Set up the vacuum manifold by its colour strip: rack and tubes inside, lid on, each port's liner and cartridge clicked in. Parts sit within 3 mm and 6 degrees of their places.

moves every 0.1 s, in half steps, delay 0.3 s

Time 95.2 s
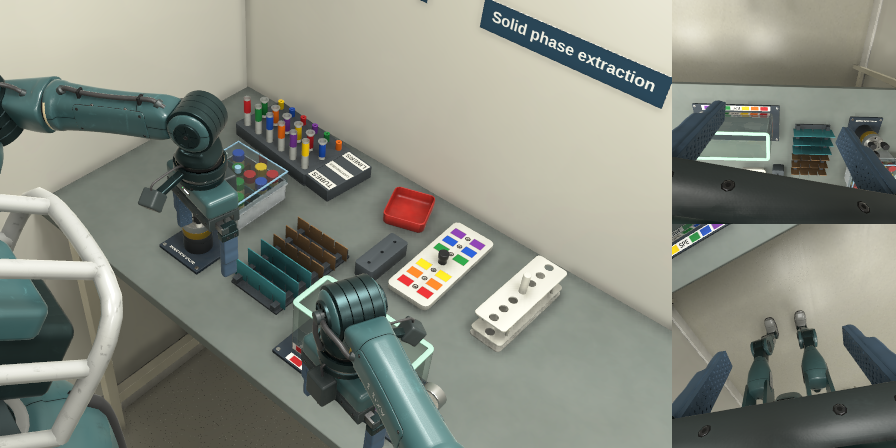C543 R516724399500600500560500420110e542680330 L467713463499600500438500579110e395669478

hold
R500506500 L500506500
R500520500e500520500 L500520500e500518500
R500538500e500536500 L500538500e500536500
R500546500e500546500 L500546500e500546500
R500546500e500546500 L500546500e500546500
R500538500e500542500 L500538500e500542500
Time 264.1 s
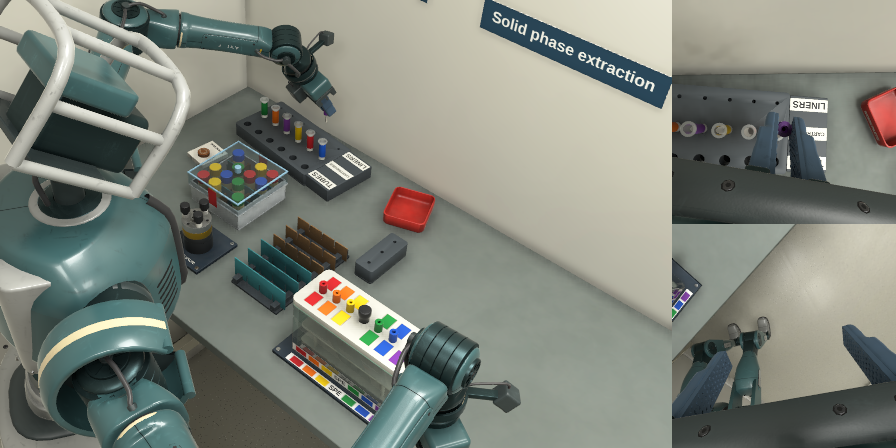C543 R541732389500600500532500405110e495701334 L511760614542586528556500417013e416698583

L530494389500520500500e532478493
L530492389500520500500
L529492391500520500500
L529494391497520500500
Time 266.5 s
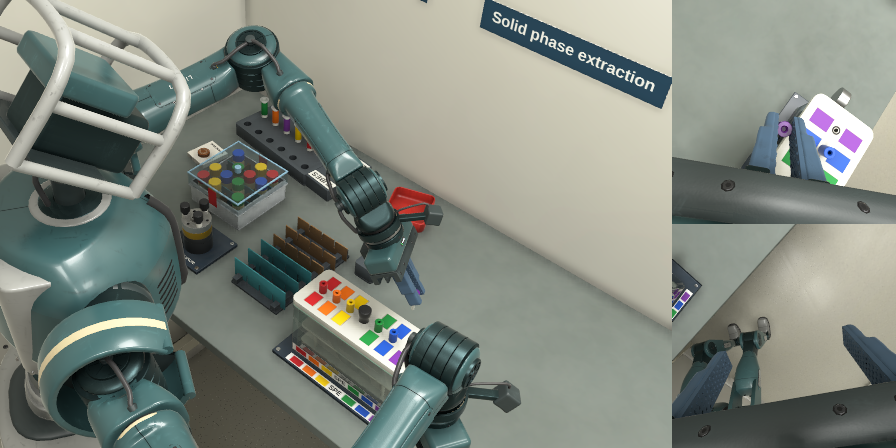C543 R541731389500600500532500405110e495701334 L549751476547587485469500405013e479685541

L488506482
hold
L499502502
hold
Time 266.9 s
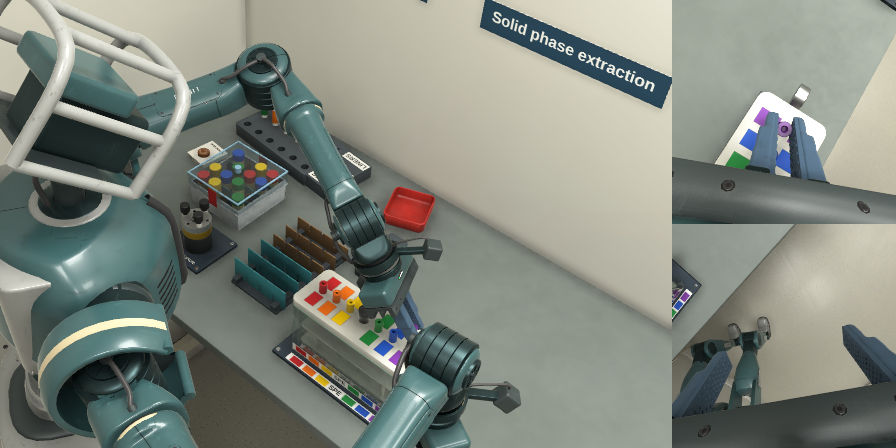C543 R541732388500600500532500405110e495701334 L547753460547587483465500406013e484686532

hold
L500508500
L500516500501500498500
L500524500
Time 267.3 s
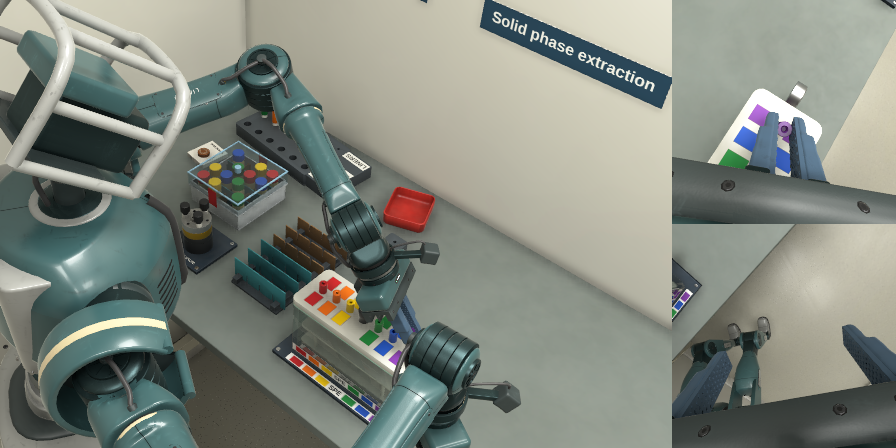C543 R541732389500600500532500405110e495701334 L546754460547587483465500406013e484686532

L500526500
L500526500
L500526500
L500524500
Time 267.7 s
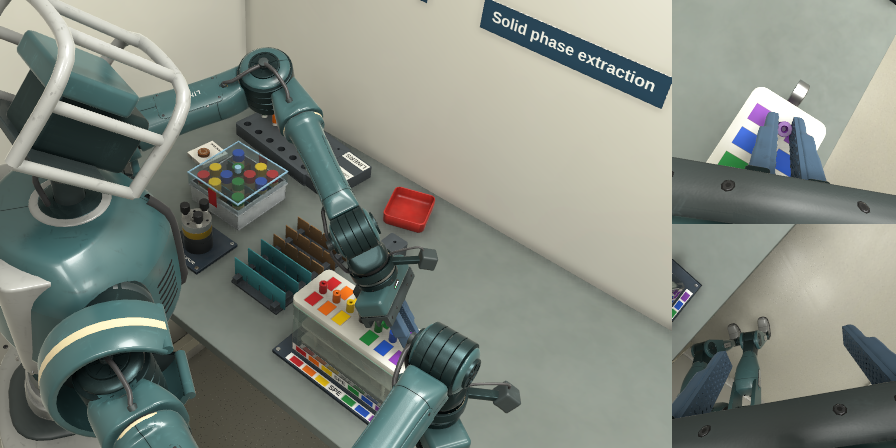C543 R541732389500600500532500405110e495701334 L546758460547586483465501406013e485689531

L500524500
L500524500
hold
hold
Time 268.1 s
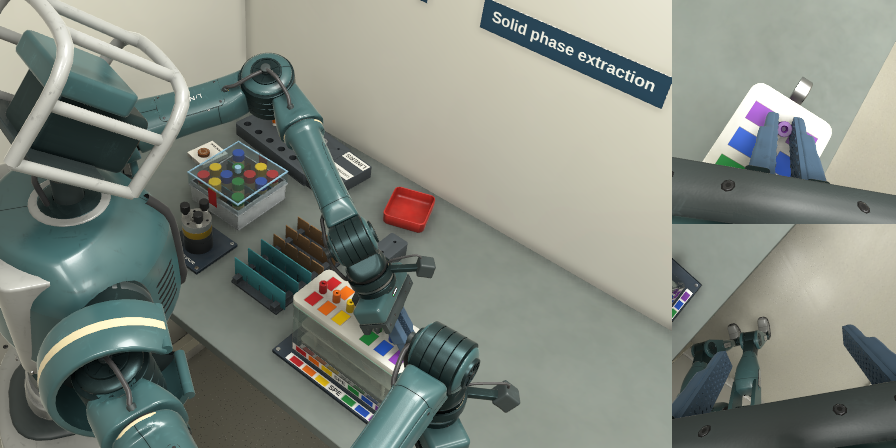C543 R541731389500600500532500405110e495701334 L546761460548586483465501406013e485690531

hold
L500514500
L500504500e500496497
L500502500e498494499
L500500500502500501512e500496497
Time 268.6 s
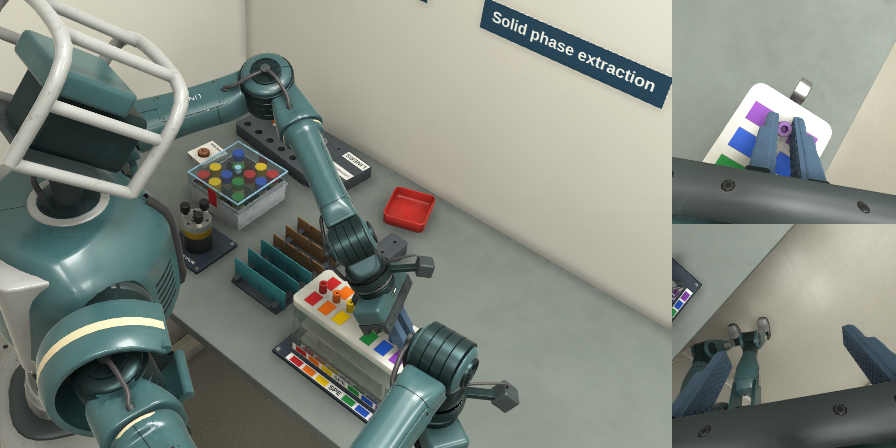C543 R541731389500600500532500405110e495701334 L546761460548586483465501406013e485690531

Le500500500
L500500500
hold
L500498500
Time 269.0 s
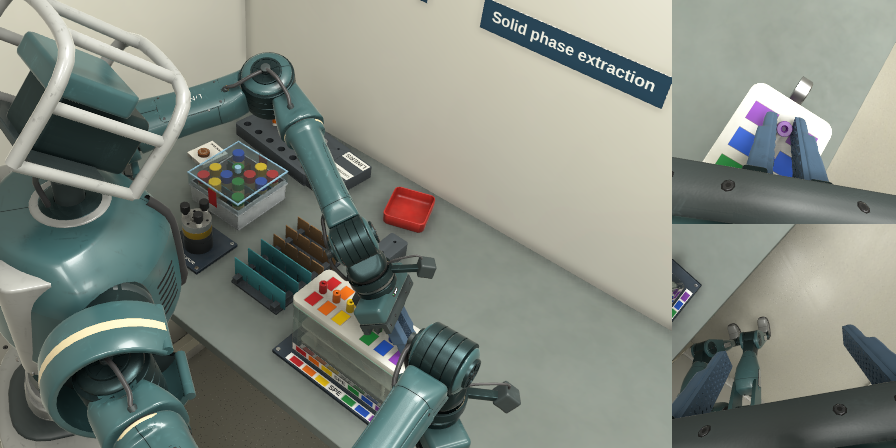C543 R541732389500600500532500405110e495701334 L546761460547587483465501406020e485690531

L500484500
L500466503500500500509
L496444517
L490434535e476460534
L484458567500502503500e467470557
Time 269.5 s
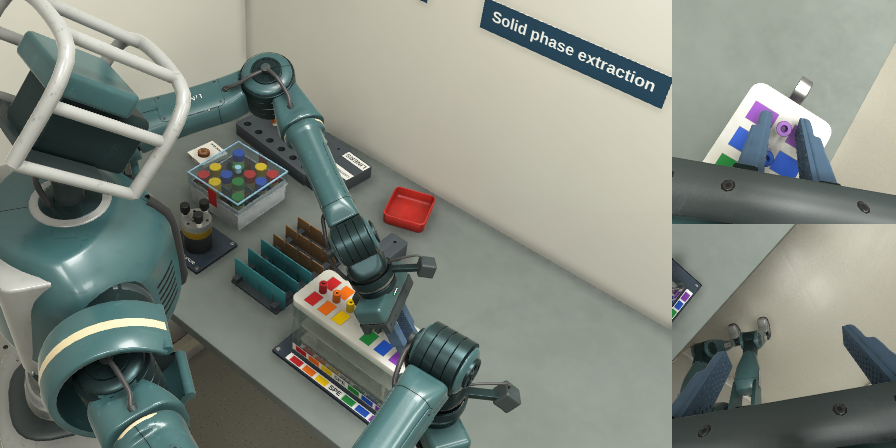C543 R541732389500600500532500405110e495701334 L546760460547587484465501406025e485689531

L477490594501502506500
L474510609
L473514611502500504500
L471514609504502505500
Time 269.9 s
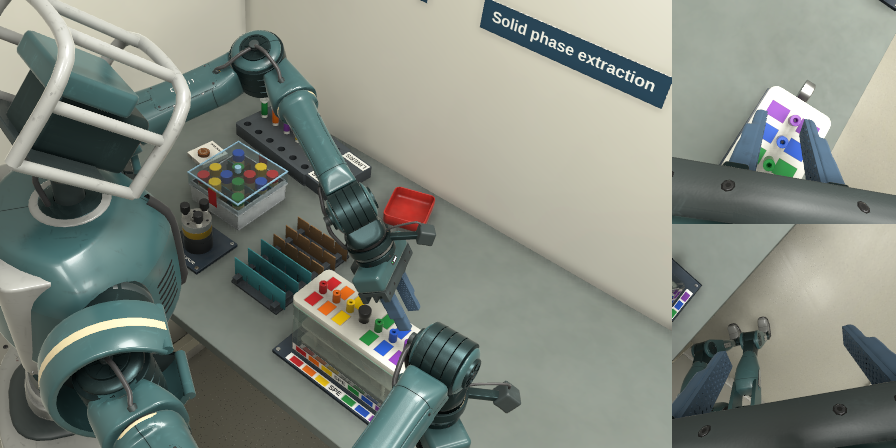C543 R541731388500600500532500405110e495701334 L544748467547587483465501406034e480683538

L472514608503502507500
L473512606503500507500e437508563
L474514609504500505500e433506560
L472512608504502505500
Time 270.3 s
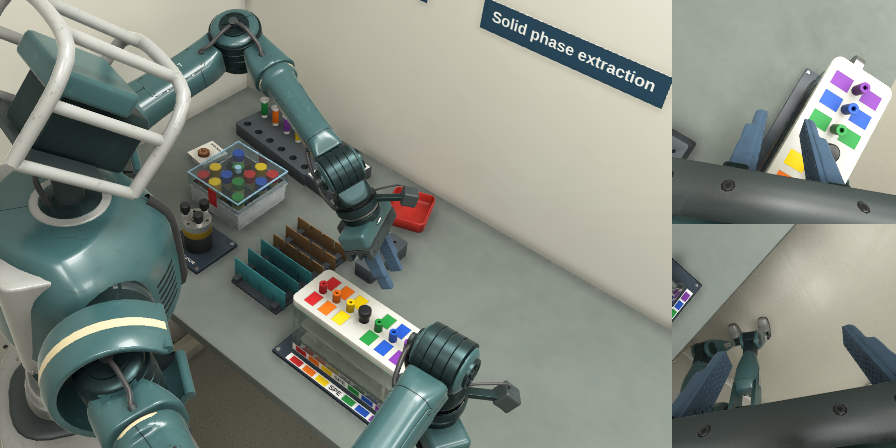C543 R541732389500600500532500405110e495701334 L538751490543589484464501407034e469685556

L472512608
L473512611502500504500
L473512611504500505500
L474512609504502505500
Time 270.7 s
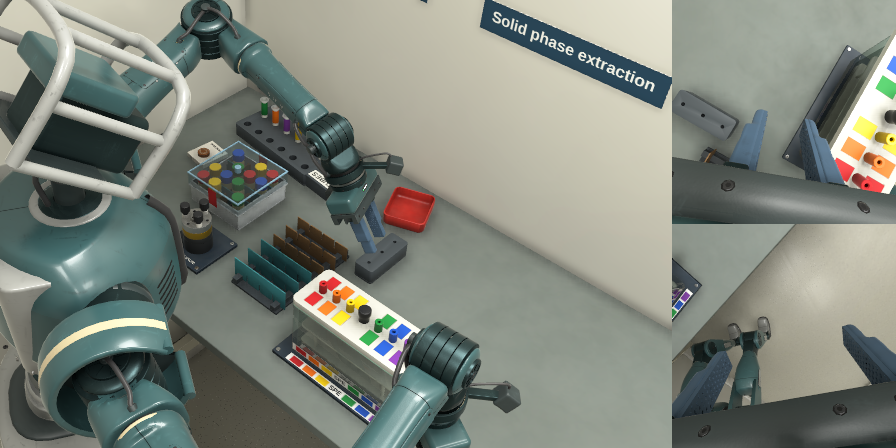C543 R541731389500600500532500405110e495701334 L531754516539591485463501407034e451688572

L473512606503502507500e440514526
L472512608e443514521
L472512608502500504500e446514518
L471514609504500505500
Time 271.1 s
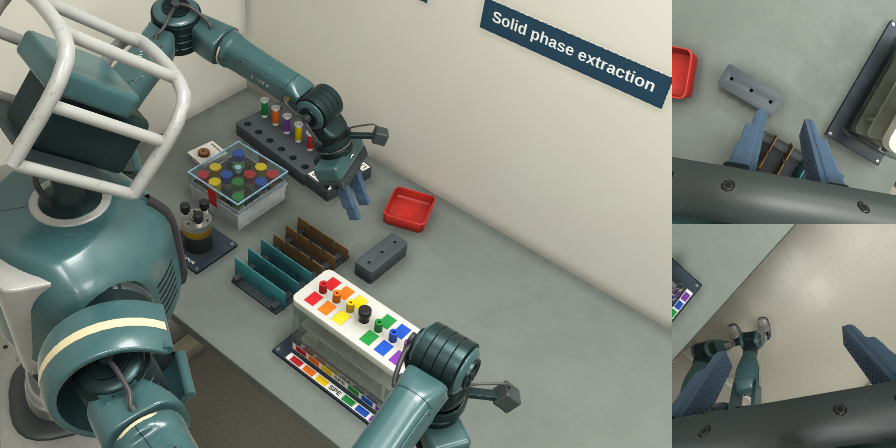C543 R541732389500600500532500405110e495701334 L525756539536592486462501408034e437693579

L474512609504502505500
L472512608503502507500
L473512611
L472512608502500504500
